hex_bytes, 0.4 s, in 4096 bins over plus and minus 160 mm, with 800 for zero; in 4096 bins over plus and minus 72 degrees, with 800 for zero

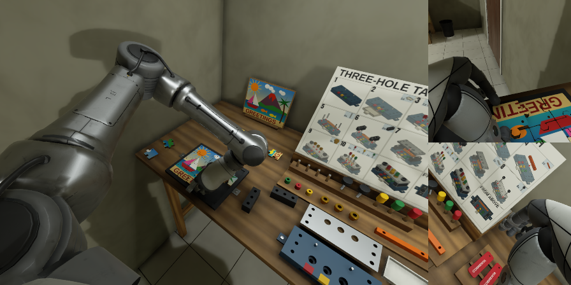R 575 335 93, 0 100 0, 34 0 94, 104, tips 9 -10 133, 25 112 135, 7 113 135, -11 113 131. L -59 521 385, -43 83 35, 62 0 78, 21, tips 15 -24 122, 17 -74 124, 7 -48 70, -11 -46 62. Base. Head 28 42. Camera 1383, 0 67 74, 100 0 0

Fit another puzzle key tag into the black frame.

8008008008008008000008008008008008008008008008008008008007F680481A800800800F1A800800800800800800800800800800800800800800800800800
